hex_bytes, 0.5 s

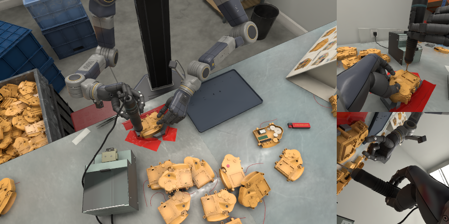R -137 562 335, 54 -3 -84, 84 -5 54, 33, tips 15 25 124, 23 72 125, 6 73 125, -10 43 56, -22 42 51. L -63 683 377, -71 66 -26, -3 34 94, 13, tips 15 -27 124, 15 -66 125, 6 -43 74, -10 -41 67, -21 -39 60. Base. Camera 738, -4 86 51, 100 4 0

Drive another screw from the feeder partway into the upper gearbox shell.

7497FF803800800800C3D7F977983180383D80D80983C812800800800800800800800800800800800800C77800800800800800800800800800800800800800800800800800800
